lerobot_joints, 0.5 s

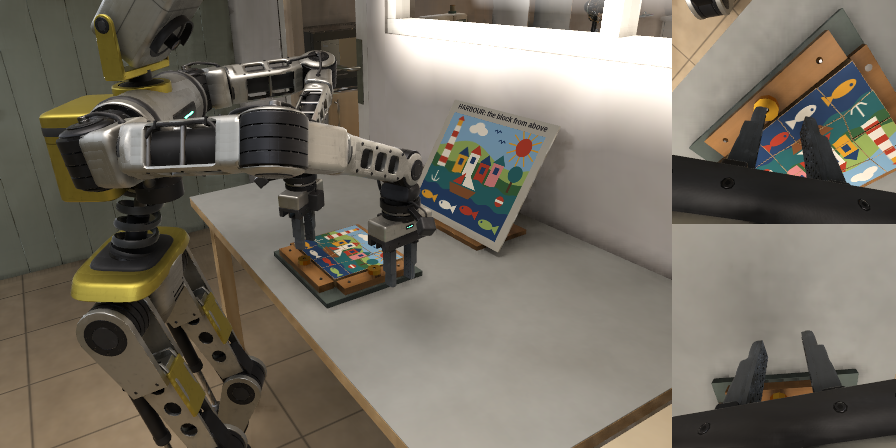R joints 99 20 -118 81 -77 67 105, 500 -99 87, 0 -1 -100, -75 -66 0, 35. L joints 94 27 -112 125 81 -71 -103, 304 70 78, 0 0 -100, 37 93 0, 35. Torso joints 434. Base. Camera 468 -977 601, -8 90 -42, 100 7 -5
{"right_j1.pos": 99.2, "right_j2.pos": 20.1, "right_j3.pos": -118.4, "right_j4.pos": 80.9, "right_j5.pos": -76.7, "right_j6.pos": 67.1, "right_j7.pos": 104.7, "right_grip.pos": 32, "left_j1.pos": 94.3, "left_j2.pos": 27.4, "left_j3.pos": -112.0, "left_j4.pos": 125.1, "left_j5.pos": 81.2, "left_j6.pos": -71.5, "left_j7.pos": -103.1, "left_grip.pos": 31, "t1.pos": 434.4, "forward.pos": 0.0, "left.pos": 0.0, "turn_left.pos": 0.0}

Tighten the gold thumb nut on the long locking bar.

{"right_j1.pos": 99.1, "right_j2.pos": 20.0, "right_j3.pos": -118.5, "right_j4.pos": 80.8, "right_j5.pos": -76.8, "right_j6.pos": 67.1, "right_j7.pos": 104.7, "right_grip.pos": 32, "left_j1.pos": 105.7, "left_j2.pos": 59.2, "left_j3.pos": -115.1, "left_j4.pos": 131.6, "left_j5.pos": 88.2, "left_j6.pos": -76.3, "left_j7.pos": -127.3, "left_grip.pos": 31, "t1.pos": 435.1, "forward.pos": -0.2, "left.pos": 0.1, "turn_left.pos": 0.0}
